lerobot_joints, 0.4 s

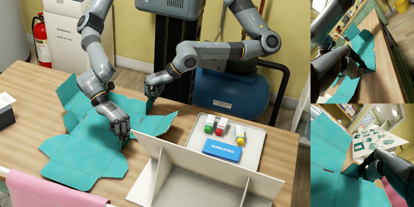R joints 46 16 -38 67 70 -44 -43, 687 60 53, 23 27 -93, 33 88 34, 0, tips 15 42 123, 24 53 124, 6 44 64, -13 42 56. L joints 9 53 -42 132 41 -50 -9, 444 73 48, 21 -6 -98, -38 91 -13, 0, tips 15 -40 123, 24 -50 124, 6 -44 64, -13 -42 56. Torso joints 654. Base. Camera 1553 476 1001, -73 -25 -64, -35 93 3
{"right_j1.pos": 46.4, "right_j2.pos": 16.0, "right_j3.pos": -37.8, "right_j4.pos": 67.5, "right_j5.pos": 69.7, "right_j6.pos": -44.0, "right_j7.pos": -43.2, "right_grip.pos": 0, "right_thumb_x.pos": 15.4, "right_thumb_y.pos": 41.9, "right_thumb_z.pos": 122.6, "right_index_x.pos": 24.0, "right_index_y.pos": 52.6, "right_index_z.pos": 124.1, "right_middle_x.pos": 5.6, "right_middle_y.pos": 44.0, "right_middle_z.pos": 63.8, "right_ring_x.pos": -13.5, "right_ring_y.pos": 42.1, "right_ring_z.pos": 56.3, "left_j1.pos": 9.5, "left_j2.pos": 52.8, "left_j3.pos": -42.1, "left_j4.pos": 131.9, "left_j5.pos": 40.7, "left_j6.pos": -49.6, "left_j7.pos": -9.3, "left_grip.pos": 0, "left_thumb_x.pos": 15.0, "left_thumb_y.pos": -40.2, "left_thumb_z.pos": 122.5, "left_index_x.pos": 23.8, "left_index_y.pos": -50.4, "left_index_z.pos": 124.3, "left_middle_x.pos": 5.6, "left_middle_y.pos": -44.0, "left_middle_z.pos": 63.6, "left_ring_x.pos": -13.5, "left_ring_y.pos": -42.1, "left_ring_z.pos": 56.5, "t1.pos": 654.4, "forward.pos": 0.0, "left.pos": 0.0, "turn_left.pos": 0.0}

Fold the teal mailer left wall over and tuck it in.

{"right_j1.pos": 45.0, "right_j2.pos": 18.1, "right_j3.pos": -37.5, "right_j4.pos": 73.0, "right_j5.pos": 70.9, "right_j6.pos": -47.2, "right_j7.pos": -43.6, "right_grip.pos": 0, "right_thumb_x.pos": 20.3, "right_thumb_y.pos": 66.8, "right_thumb_z.pos": 110.1, "right_index_x.pos": 22.0, "right_index_y.pos": 28.4, "right_index_z.pos": 110.1, "right_middle_x.pos": 5.6, "right_middle_y.pos": 44.0, "right_middle_z.pos": 63.6, "right_ring_x.pos": -13.4, "right_ring_y.pos": 42.2, "right_ring_z.pos": 56.2, "left_j1.pos": 11.2, "left_j2.pos": 53.4, "left_j3.pos": -42.5, "left_j4.pos": 132.3, "left_j5.pos": 39.5, "left_j6.pos": -49.0, "left_j7.pos": -12.0, "left_grip.pos": 0, "left_thumb_x.pos": 20.3, "left_thumb_y.pos": -64.8, "left_thumb_z.pos": 111.4, "left_index_x.pos": 21.9, "left_index_y.pos": -25.0, "left_index_z.pos": 109.7, "left_middle_x.pos": 5.6, "left_middle_y.pos": -44.0, "left_middle_z.pos": 63.3, "left_ring_x.pos": -13.4, "left_ring_y.pos": -42.2, "left_ring_z.pos": 56.3, "t1.pos": 654.5, "forward.pos": 0.0, "left.pos": 0.0, "turn_left.pos": 0.0}
